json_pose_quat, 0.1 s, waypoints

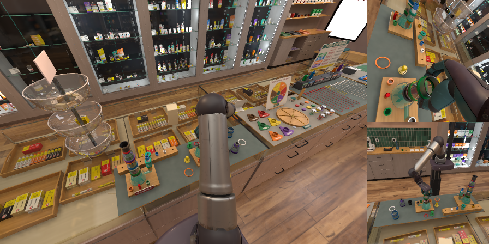R 535 -252 191, 0 0 -100, 49 87 0, 48, tips 15 13 124, 24 75 125, 6 75 125, -10 42 56, -22 42 51. Base. Camera 20 117 866, 68 -31 -67, -41 -91 0
{"arm": {"position": [0.535, -0.252, 0.191], "rotation": [0.001, 0.255, 0.967, -0.002], "gripper": 0.048, "thumb": [0.015, 0.013, 0.124], "index": [0.024, 0.075, 0.125], "middle": [0.006, 0.075, 0.125], "ring": [-0.010, 0.042, 0.056], "little": [-0.022, 0.042, 0.051]}, "base": [0.000, 0.000, 0.000]}

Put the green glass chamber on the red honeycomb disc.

{"arm": {"position": [0.535, -0.253, 0.175], "rotation": [0.000, 0.256, 0.967, 0.001], "gripper": 0.033, "thumb": [0.016, 0.024, 0.123], "index": [0.024, 0.069, 0.124], "middle": [0.006, 0.070, 0.124], "ring": [-0.009, 0.041, 0.058]}}
